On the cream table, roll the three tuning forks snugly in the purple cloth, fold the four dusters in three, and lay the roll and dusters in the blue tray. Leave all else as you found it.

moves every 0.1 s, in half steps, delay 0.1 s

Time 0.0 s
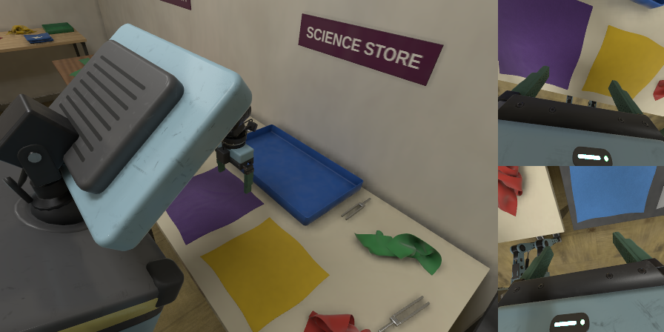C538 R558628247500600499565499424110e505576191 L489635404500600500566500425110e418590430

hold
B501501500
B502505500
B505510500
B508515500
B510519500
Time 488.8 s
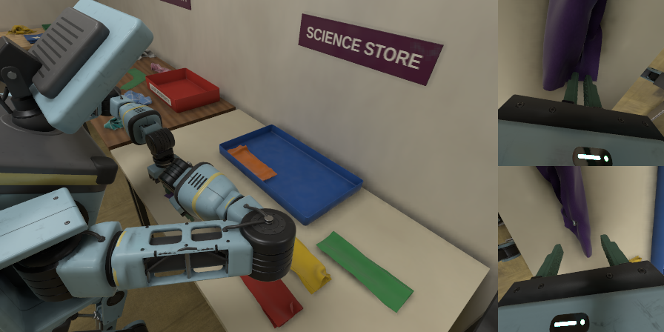C538 R465665400516593534575466556070e507604326 L430679438501600500430500428011e370613487

L501506504
L501506502500502500497
L501506504
L501504502
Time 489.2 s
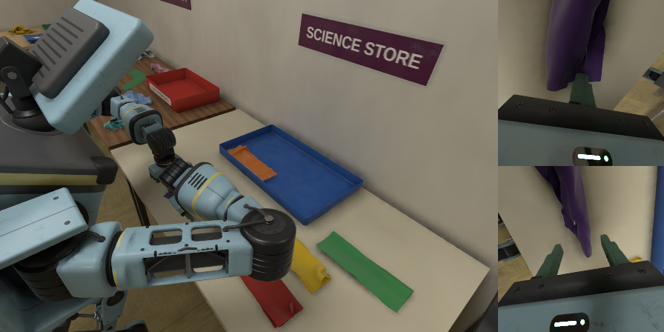C538 R465665400516593534575466556070e507604326 L430679439501600500430500429000e370613487

L501506502
L501506504
hold
L501506502
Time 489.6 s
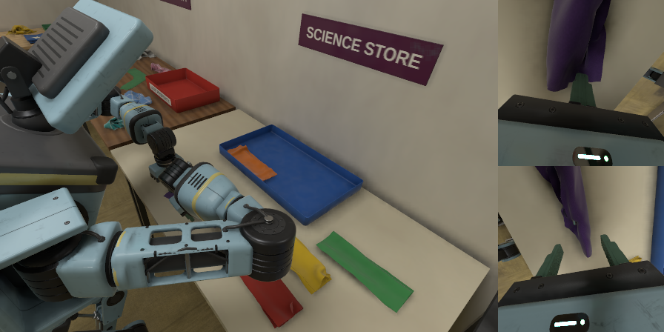C538 R465665400516593534575466556070e507604326 L431679439501600500430500429000e370613487

hold
hold
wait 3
L497498499500500500508
L497492497502502499516
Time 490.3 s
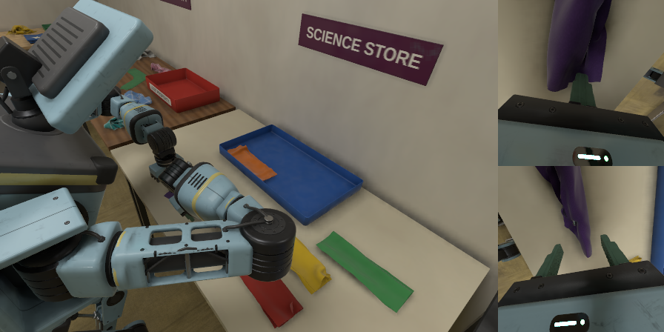C538 R465665400516593534575466556070e507604326 L430679439501600500430500429006e370613487

L495490493504504499500
L495492491505504496510
L492498490505502496500
L492504490505500496500
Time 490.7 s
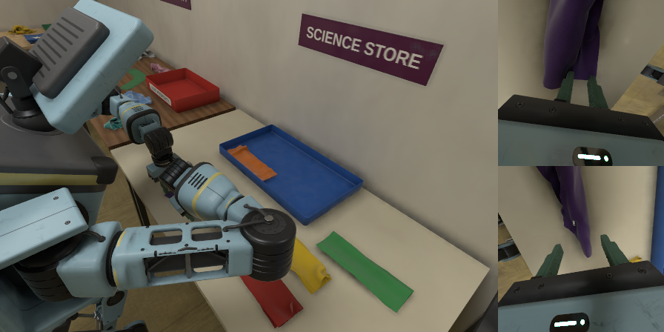C538 R465665400516593534575466556070e507604326 L429678438503600503428504430026e371612487

L495508491503500497500
L499508496
hold
hold
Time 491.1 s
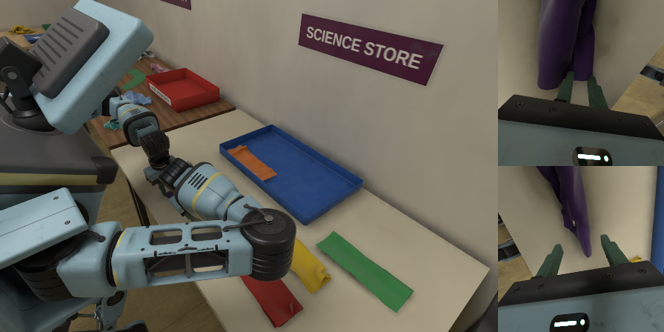C538 R465665400516593534575466556070e507604326 L429679437504600505428506430026e371613487

L500500500
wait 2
L500504500
L500506500
L500506500
L501508502
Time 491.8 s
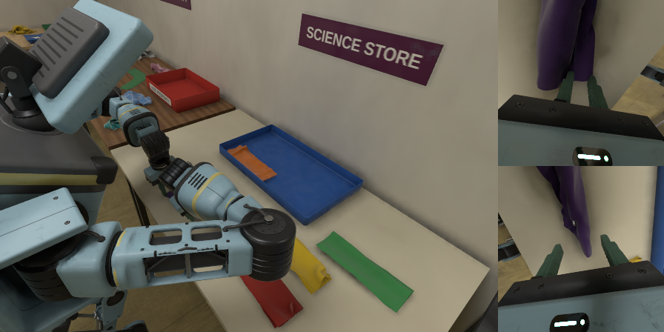C538 R465665400516593534575466556070e507604326 L429679437504600504428506431026e371613487

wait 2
L500506500
L500506500500500500496
L501506502
L501506504502500499496
L503506503
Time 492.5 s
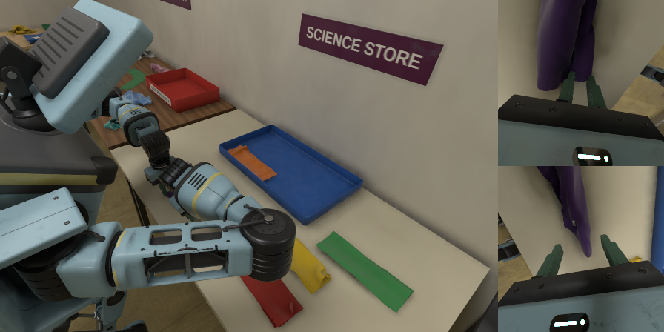C538 R465665400516593534575466556070e507604326 L429679437504600504428506431018e371614487

L503506503500500500496
L503506503500500500500
L501506504500500500497
L501506504
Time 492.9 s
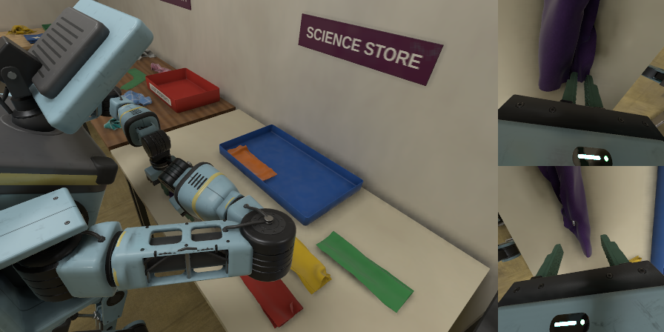C538 R465665400516593534575466556070e507604326 L429679437504600504428506431012e371614487

L502506506502500499497
L504506505
L503506503501500502497
L503506503
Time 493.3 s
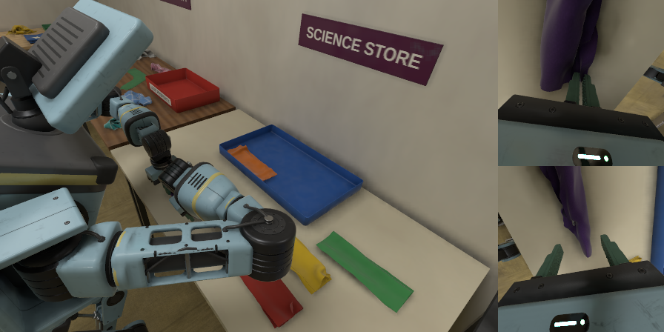C538 R465665400516593534575466556070e507604326 L430680438504600504428506431002e371614486

L501506504500500500497
L501506504
L501506504
L501506504502500499504
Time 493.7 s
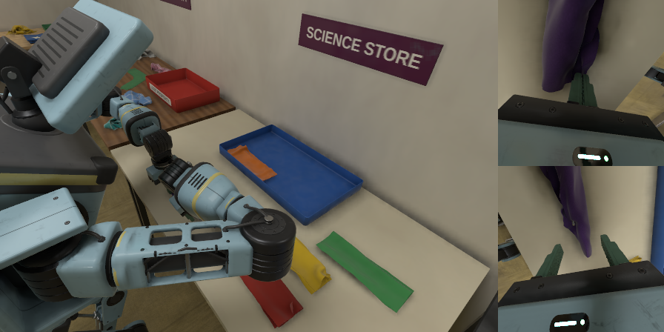C538 R465665400516593534575466556070e507604326 L430680438504600504428506431002e371614487

L501508502
hold
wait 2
L498504501
L498500501498500501500
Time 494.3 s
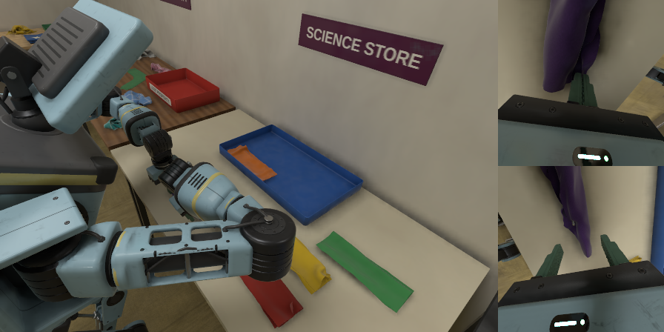C538 R465665400516593534575466556070e507604326 L430679438505600505428507431002e371613487

L496496500496502501500
L496492500496502501500
L496488500496502501500
L497488499496504501500
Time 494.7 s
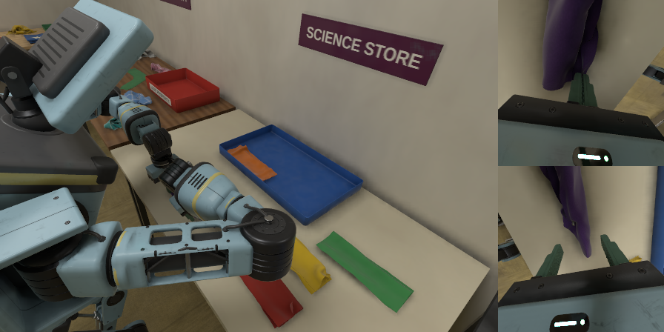C538 R465665400516593534575466556070e507604326 L430678438504600502427504432002e370613487

L497488499496504501500
L497488499496502500500
L498488501496502500500
L498488501496502501500
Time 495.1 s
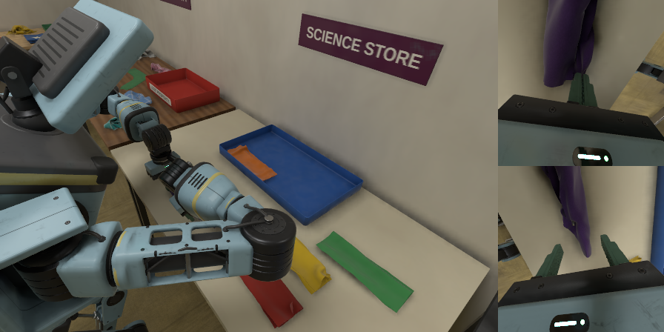C538 R465665401516593534575466556070e507604326 L429675438504600498426502433002e368612488

L498490501496504501500
L500490500494504500500
L500488500494502500500
L500488500496502500500
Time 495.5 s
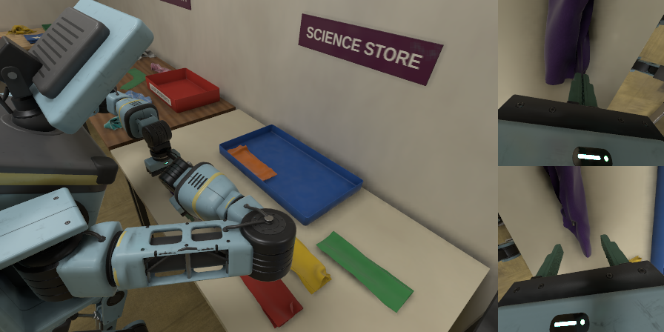C538 R465665401516593534575466556070e507604326 L429673438503600495424499435002e367611488

L500488500496502500500
L502490499494502500500
L503490501494502500500
L503488501494500500500
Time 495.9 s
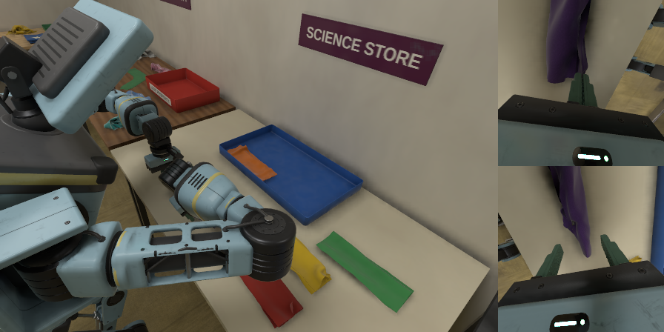C538 R465665400516593534575466556070e507604326 L429670438503599490423496436002e366611489

L503488501496500500500
L501488502496502500500
L501490502494502500500
L503490501494502500500
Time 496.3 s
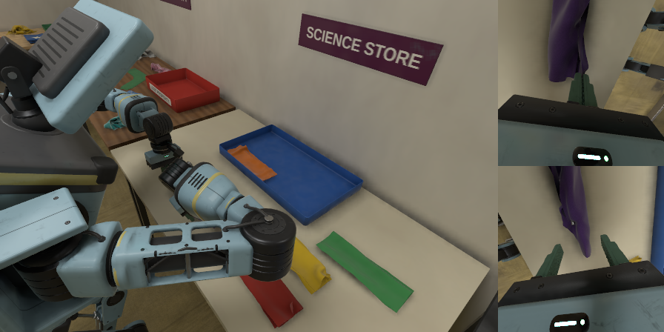C538 R465665400516593534575466556070e507604326 L430668439503599486423494437002e364610489

L503490501494502500500
L503488503496502500500
L503488501496502500500
L503488501494502500500
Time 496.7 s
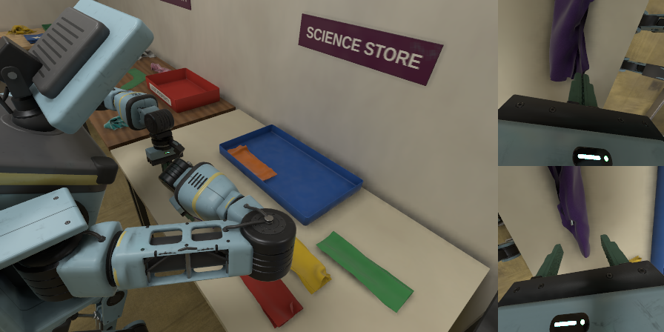C538 R465665400516593534575466556070e507604326 L430665439503598483422492438002e363609490

L505490502494500500500
L505490502494500500500
L503490503496500500500
L503490503496500500500
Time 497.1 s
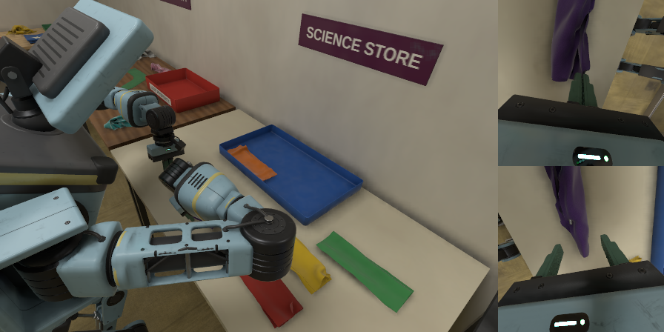C538 R465665401516593534575466556070e507604326 L431663439503598479422489439002e363609490

L506490504494500500500
L506492504494500502500
L506492504496500501500
L506490504496498500500
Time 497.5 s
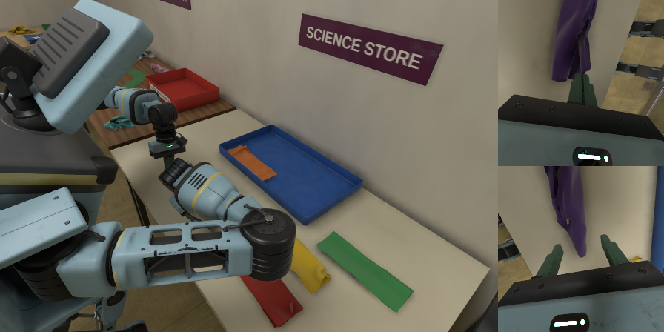C538 R465665401516593534575466556070e507604326 L432662440503597475422487439002e363609490

L506490504494498500500e500492500
L506492504
L508492503496500501500
L508492503496500501500
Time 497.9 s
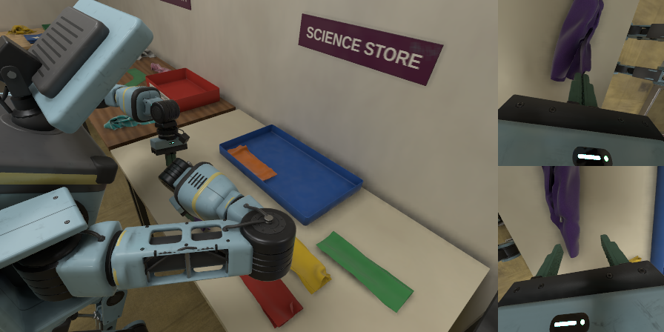C538 R465665400516593534575466556070e507604326 L434660441502596472422484439002e363608490

L508492503496500500500
L506494504496500500500
hold
hold
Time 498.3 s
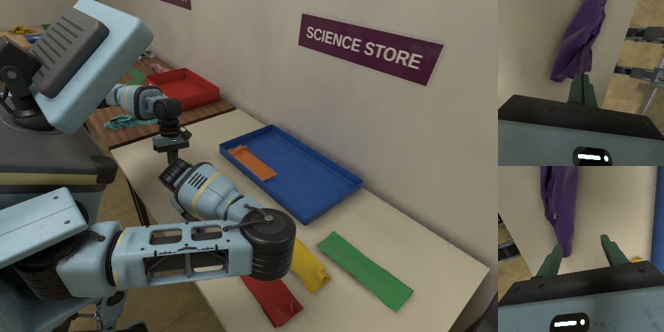C538 R465665401516593534575466556070e507604326 L435658442502595469422482440002e363608490

hold
hold
hold
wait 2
R485500501501506497500
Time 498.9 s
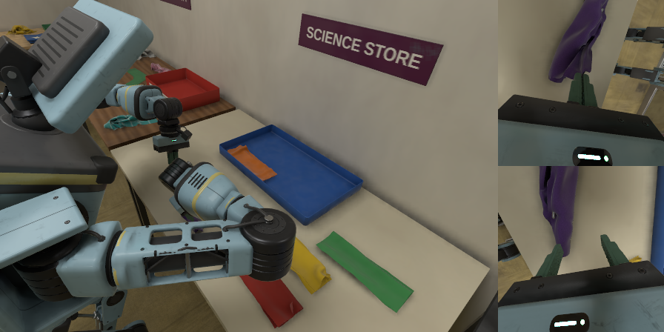C538 R465665401516593534575466556070e507604326 L435658442502595469422482440002e363608490

R471500503503512497500
R459500505505516496500
R456502508505520496500
R455502511505520496500
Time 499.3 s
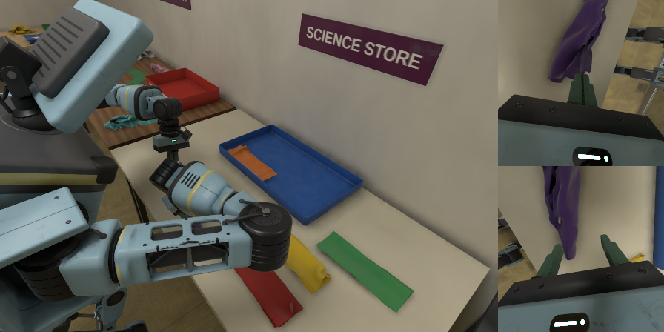C538 R459665401522591535579463548070e505606336 L435658442502595469422482440002e363608490

R456500515505518496500
R462500517506514498500e476508561
R468502523506510498500
R472504528506506498500
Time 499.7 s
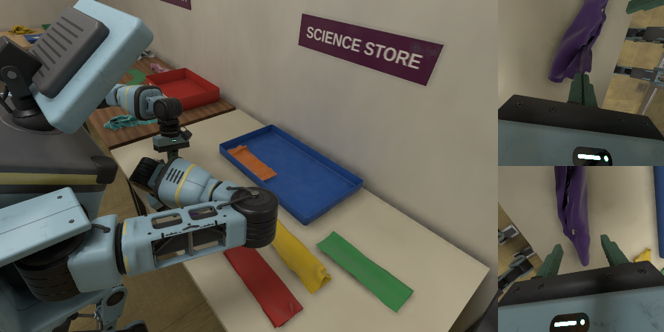C538 R449665405529589535584459536070e500609349 L435658442502595469422482440002e363608490

R473506530506502498500
R473508530506500498500
R475510529
R480508525504500499500
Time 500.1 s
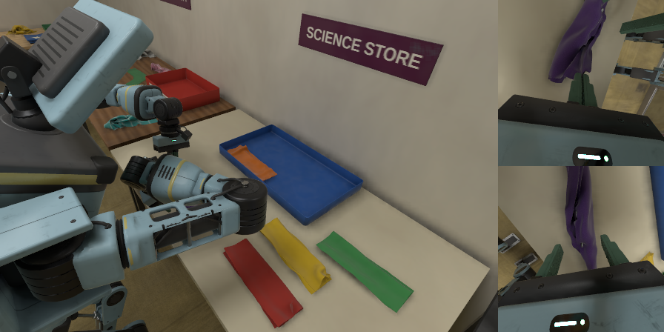C538 R444667411531587538584456533070e495611357 L435658442502595469422482440002e363608490

R484506519
R489504511
hold
R500500500501500502500
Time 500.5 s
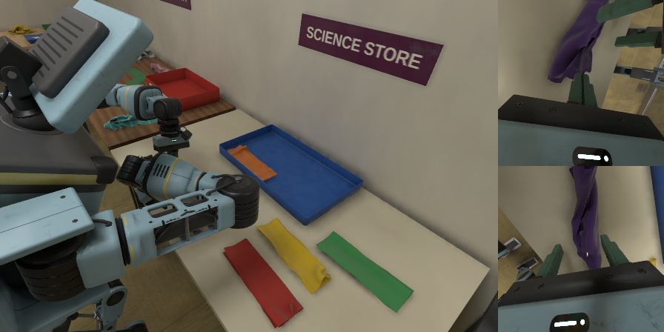C538 R441668415531587539583455532070e493613361 L435658442502595469422482440002e363608490

hold
hold
hold
hold
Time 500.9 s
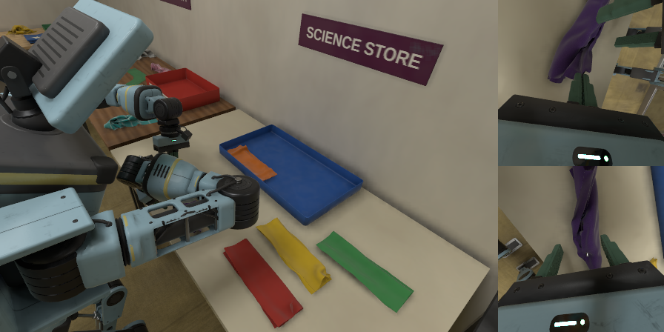C538 R441668414530587539584456532070e493613360 L435658442502595469422482440002e363608490

hold
hold
R508500488496502506497
R517500476492504514500e521492466
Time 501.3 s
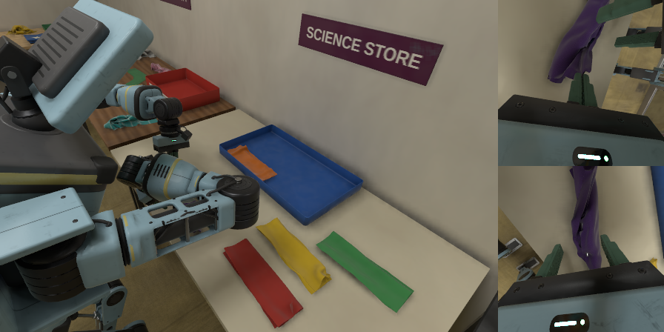C538 R442668414529588538585458532070e494613359 L435659442502595469422482440002e363608490

R520500469490506519500
R521500466489508521500
R520502469489508521500
R518504474489506521497
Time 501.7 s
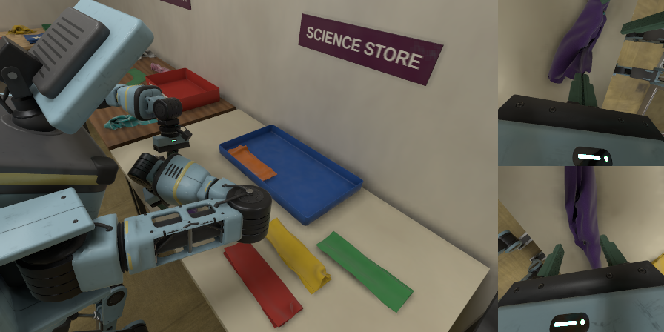C538 R446668407518594530591473530067e500612348 L435658442502595469422482440002e363608490

R513504482489506521500
R509506490491506521497
R506512498493504520500
R504520500495502519497
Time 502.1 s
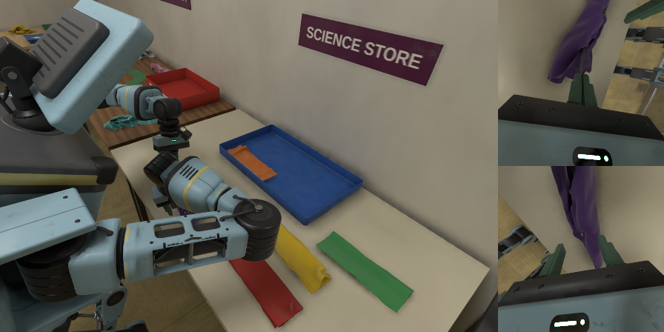C538 R448669404504597523595490528061e503614340 L435658442502595469422482440002e363608490

R505522502495502515500
R503520503496502512497
R501512502
R503504501499500503497
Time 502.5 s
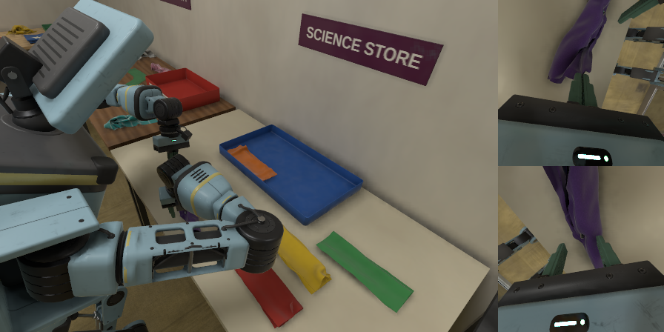C538 R449674405495598520596500527052e503617337 L435658442502595469422482440002e363608490

R500500500500500500500
R500500500500500500497
hold
R500500500500500500497
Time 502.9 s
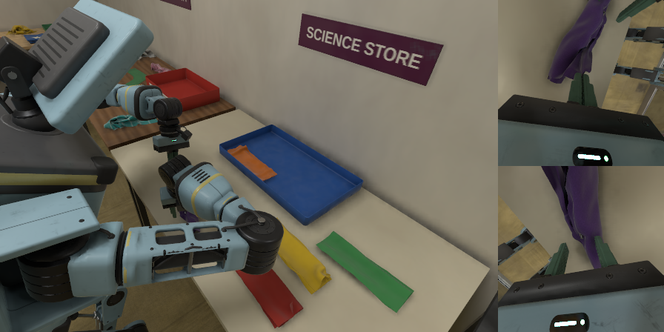C538 R449674405495598520596500527049e503617337 L435658442502595469422482440002e363608490

hold
R500500500500500500497
hold
R500500500500500500497
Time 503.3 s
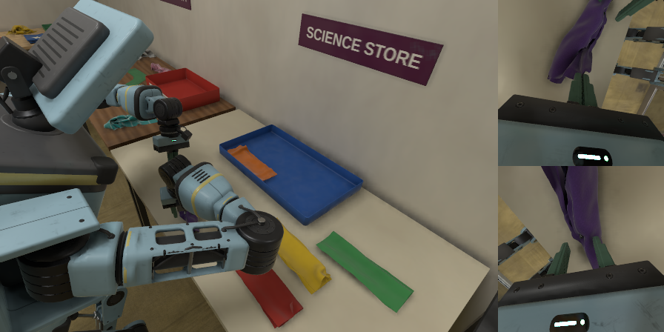C538 R449674405495598520596500527040e503617337 L435658442502595469422482440002e363608490

hold
R500500500500500500497
hold
R500500500500500500497
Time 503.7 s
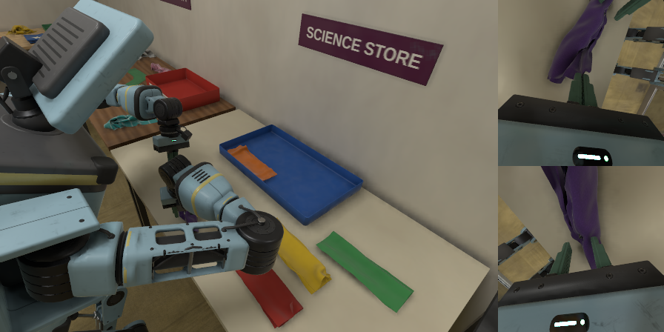C538 R449674405495598520596500527037e503617337 L435658442502595469422482440002e363608490

hold
R500500500500500500497
hold
R500500500500500500497
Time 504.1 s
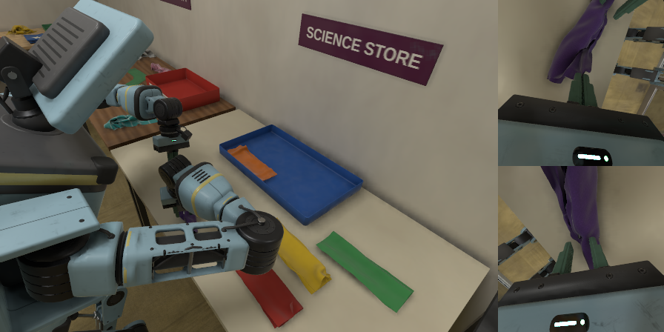C538 R449674405495598520596500527031e503617337 L435658442502595469422482440002e363608490

hold
R500500500500500500497
hold
R500500500500500500497
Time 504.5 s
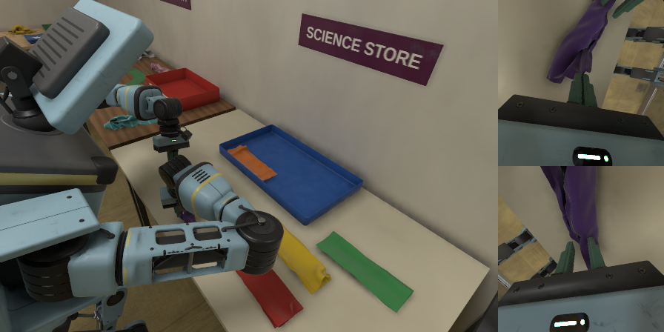C538 R449674405495598520596500527025e503617337 L435658442502595469422482440002e363608490

hold
R500500500500500500497
hold
R500500500500500500497
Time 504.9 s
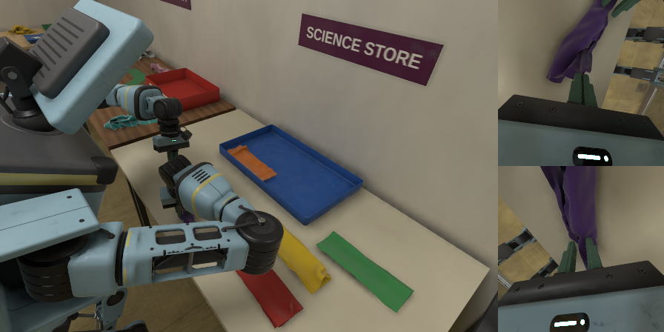C538 R449674405495598520596500527019e503617337 L435658442502595469422482440002e363608490

hold
R500494496504500499505 L503494497499502496500
R501488491507500497509 L505488496497504493500
R502484489511498496500 L509482495496506489500
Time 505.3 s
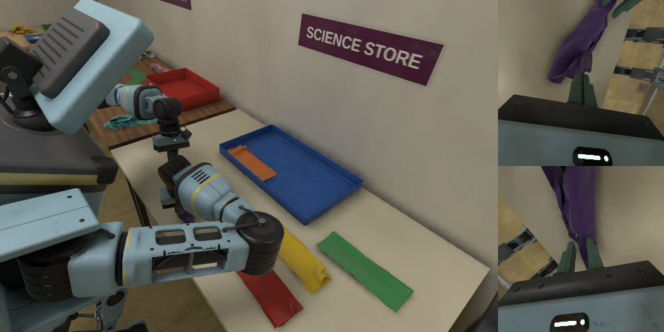C538 R449672404496597523596498527025e504617335 L435657441504595468421484441002e363608490

R501484487511498496505 L509480495495508487500
R502484489511498496500 L510480492494506485500
R504486488511498496504 L510480492495506487500
R505492490510498494500 L510480494496508489500
